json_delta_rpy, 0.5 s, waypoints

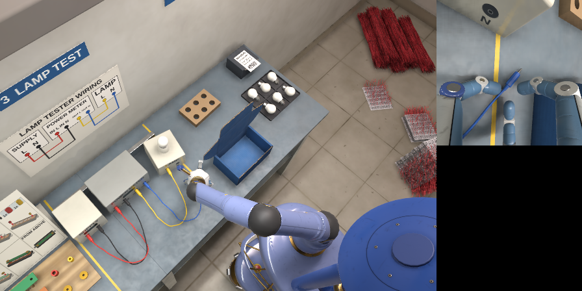R 521 230 25, 46 -36 -81, -21 -93 29, 28, tips 0 -22 133, 19 11 133, -19 11 133. Base. Camera 68 539 1437, 33 -29 -90, -54 -84 7

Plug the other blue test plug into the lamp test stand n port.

{"arm": {"position": {"x": 21.7, "y": -17.2, "z": -20.5}, "rotation": {"roll": 0.0, "pitch": -0.5, "yaw": 0.5}, "grip": 0.19, "thumb": {"thumb_x": 0.0, "thumb_y": 0.6, "thumb_z": -0.3}, "index": {"index_x": 0.0, "index_y": 0.3, "index_z": 0.6}, "middle": {"middle_x": -0.2, "middle_y": 0.0, "middle_z": -0.1}}}
